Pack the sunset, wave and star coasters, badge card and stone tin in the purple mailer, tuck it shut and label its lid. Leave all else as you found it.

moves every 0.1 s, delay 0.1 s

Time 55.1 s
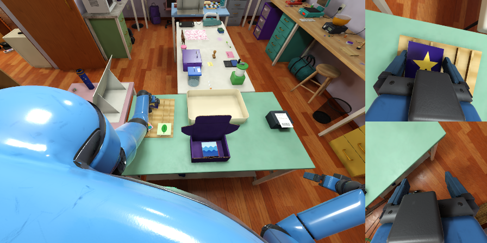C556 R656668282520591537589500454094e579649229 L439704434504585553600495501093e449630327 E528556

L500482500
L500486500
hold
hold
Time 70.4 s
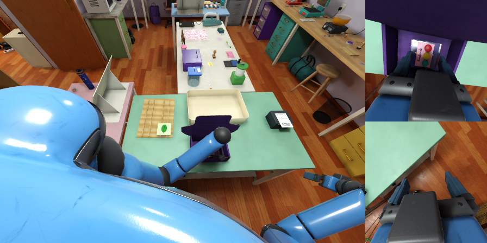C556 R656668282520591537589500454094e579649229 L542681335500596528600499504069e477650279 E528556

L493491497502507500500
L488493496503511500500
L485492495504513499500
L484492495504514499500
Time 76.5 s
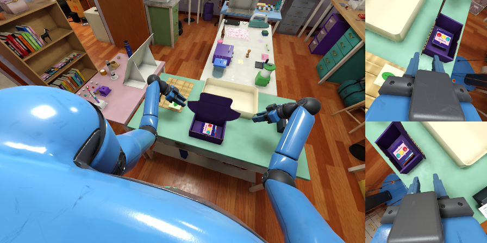C556 R597651361460584535570504571036e584626275 L503664397574566488487496401036e459632326 E528556

R480500522502483501500 L504503502502512496500
R481501518502483501500 L504502499502509497500
R484503514502482500500 L502501499501505499500
R486505511502482500500
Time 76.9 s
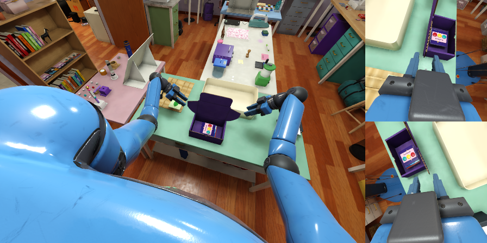C556 R588652371450583525548502588036e584615285 L505665398575562477471500404036e459626332 E528556

R490505506502486501500
R494504502502490501500
R497502501501495500500
hold
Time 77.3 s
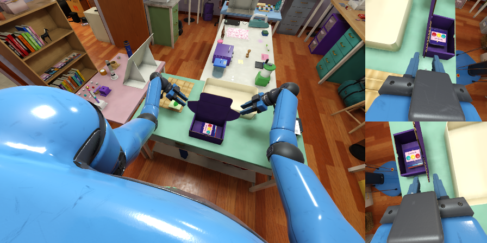C556 R584654373445582517530500595036e585609290 L505666398575562477470500405036e460626332 E528556

hold
hold
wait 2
R495508501 L507505498
R490516503 L515511496
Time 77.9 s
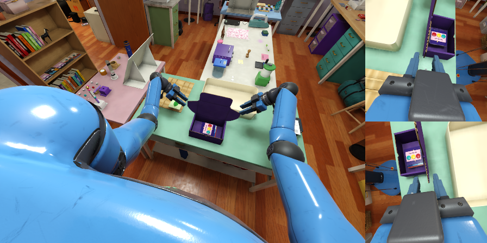C556 R584654374445582517530500595036e584609290 L505666398575562477470500404036e460627332 E528556

R488518504 L517514495
R489517505 L516514496
R491514504 L513511496
R494509502501501499500 L510507497
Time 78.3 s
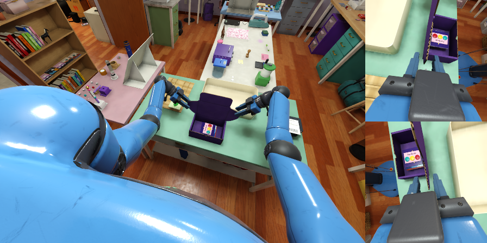C556 R578662375445582517530501595036e582608291 L512672396575562477470500405036e463628330 E528556

R497505501 L505503498501500499500
R498502500500500500500 L501500499
L499500500500500500500
R500499500500500500493 L500500500500500500493
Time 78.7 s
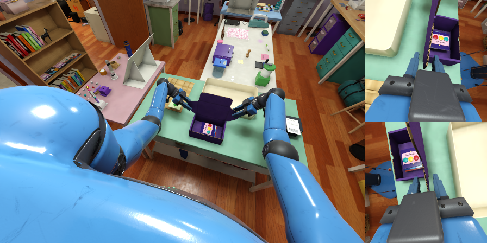C556 R577664376445582517530500595036e581609291 L514673396575562477470501405036e464628330 E528556

L500499500
hold
hold
R500500499500500500493
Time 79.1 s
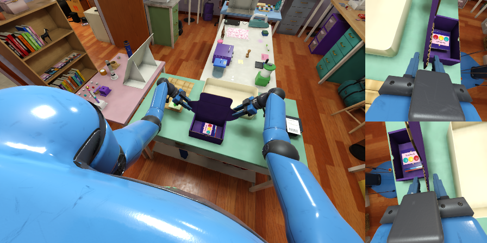C556 R577664376445582518530500595029e581609291 L514673396575562477470501405029e463628330 E528556

L500500500500500500493
R500499500500500500493
R500499500 L500500500500500500493
R500500500500500500493
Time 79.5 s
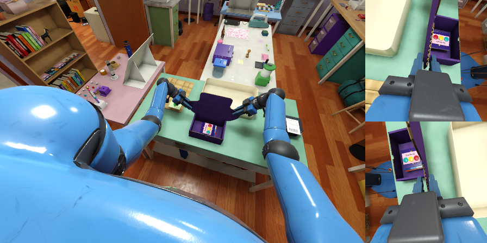C556 R577664376445582518530500595017e581609291 L514673396575562477470501405016e464628330 E528556

L500499499500500500494
R500499499500500500497
L500500500500500500497
R499500500500500500497
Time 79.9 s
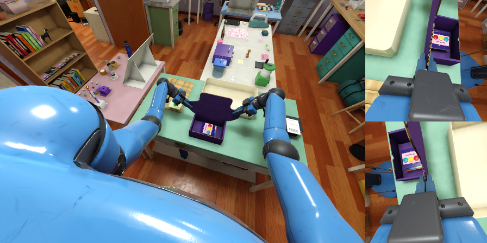C556 R577664376445582518530500595005e581609291 L514673396575562477470501405007e464628330 E528556

hold
R499501500500501500500 L500500499500499500500
R499501498500508500500 L499500497500493500500
R498501497500515500500 L499500495500486500500
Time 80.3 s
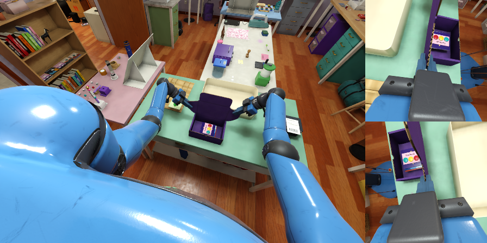C556 R577664376446582519532500595003e581613289 L514673396576562478472501404007e463630327 E528556

R497501495500518500504 L499500493500482500500
R497501495500519500500 L499500492500481500500
R497501496500519500500 L499500492500482500500
R497500497500518500500 L500500493500482500500
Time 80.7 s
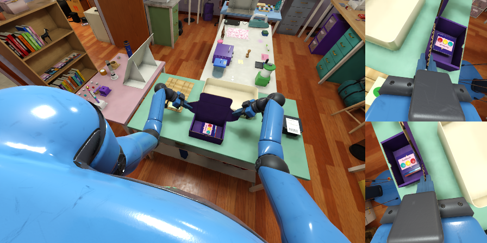C556 R577664374453582533556499583003e576626279 L514673393578562499498501400007e462641312 E528556

R497500497500518501500 L501500494500482500500
R496500497500519501500 L502500493500482500500
R496500497500519500500 L503500493500482500500
R496500497500519500500 L503500493500482500500
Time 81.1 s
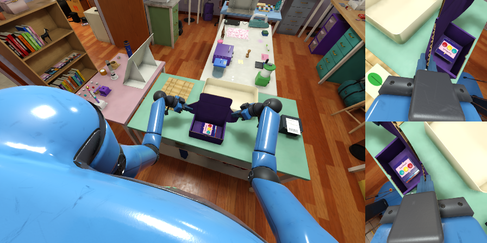C556 R575664372464582544577500564003e571633271 L514673390576562521526501403007e462648297 E528556

R496500498500518501500 L504500494500482500500
R496500498500518500500 L504500494500482500500
R496500499500518500500 L504500494500482500500
R496500499500518500500 L505500494500482500500
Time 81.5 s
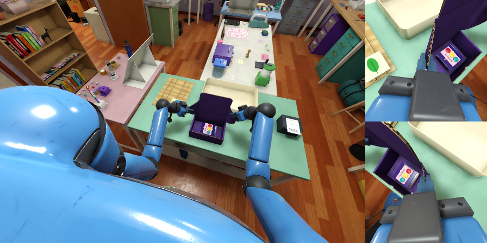C556 R573664371477582552591500540003e566638266 L515673387567562541552500414007e462651285 E528556

R496500499500519500500 L505500494500482500500
R495500499501519500500 L505501495500482500500
R495500500501518500500 L505501495500482500500
R496500500500518500500 L506501495500482500500
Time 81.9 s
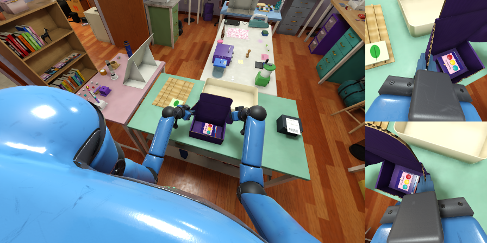C556 R571664371493582557599499513003e562641262 L517673385553562558574500432007e461652276 E528556

R496500501500518501500 L506501496500482500500
R496501500500518500500 L506501496500483500500
R495501498503517499500 L506502495502483499500
R495502496506516499500 L505503495505484498500
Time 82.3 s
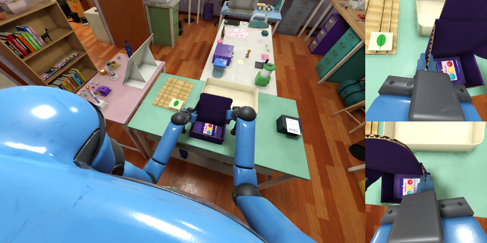C556 R570664371509581557599499485003e557642261 L519673384536561571589500455007e461653272 E528556

R494503494508515499500 L504504494508485497500
R494504493510513498500 L503505493510487496500
R495506491513509497500 L501506493511491495500
R495507489514506497500 L500508493513494494500
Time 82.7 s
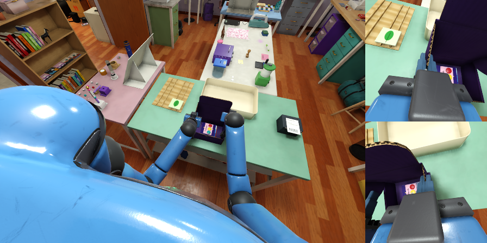C556 R567665368524572565594501465003e553647251 L521675381522549584597500475007e458653268 E528556

R496509488515502495500 L498509493515498494500
R497510488516499494500 L497510494516501495500
R497509489514498495500 L497510495514502496500
R498509491512498495500 L498509496512502497500
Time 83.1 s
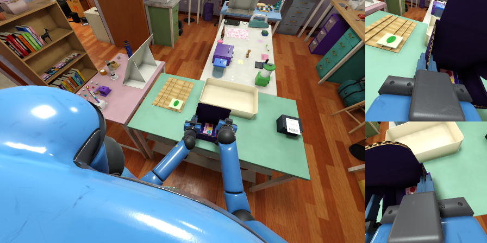C556 R565669363530552580593503464003e553651236 L520678378524525594597498476007e454652263 E528556

R498508492511499495500 L497509496511501497500
R498509493510499495500 L497510497511501497500
R498508494508498496500 L498509497509501498500
R499504497504499498500 L499506499504501498500
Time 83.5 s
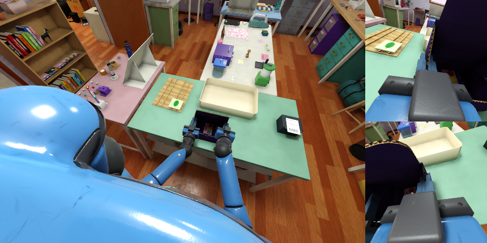C556 R564672359531535589594502466003e553652227 L519681376527506596596499473007e454652263 E528556

R499501499
L499502501499500500500
hold
R500500501500500500524
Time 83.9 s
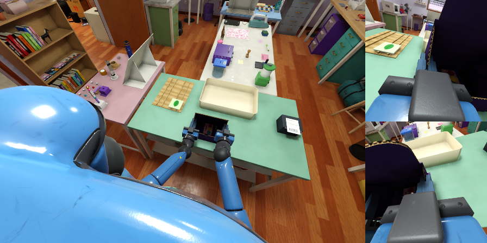C556 R564673359531532589594502467003e553652227 L519682376528504596596498472007e454652263 E528556

hold
hold
hold
hold
hold
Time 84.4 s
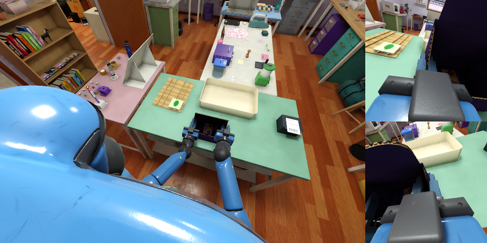C556 R564673359531532590594502467027e553652227 L519682376528504596596498472007e454652263 E528556

R499499497
R496496489
R494494482
R493493479
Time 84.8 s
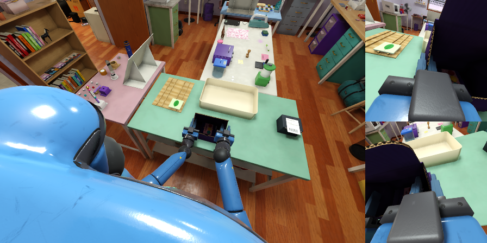C556 R563672356531532590594502467027e554653223 L519682376528504596596498472007e454652263 E528556

R493489482498498499540
R493481489493492495540
R493473496489487491540
R492468500486483489540
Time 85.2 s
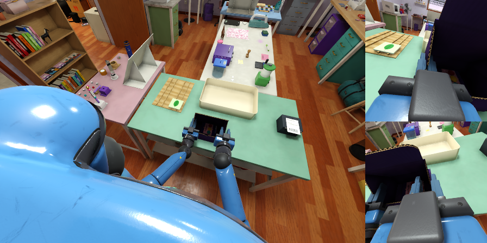C556 R560665349526537589597495474027e554653218 L519682376528504596596498472007e454652263 E528556

R490466502484481488540
R489467504483480487540
R489468506483479486531
R489471510483480486500
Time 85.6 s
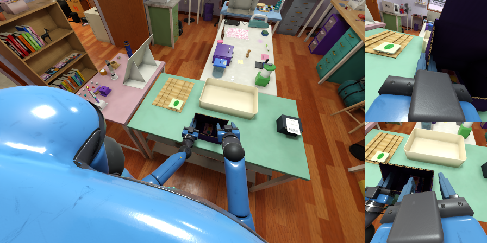C556 R555650350509555583596475506076e554652231 L519682376528504596596498472007e454652263 E528556

R489474513482480486500 L499502501
R489478517482480486500
R489481519483481486500
R489486522483481485500
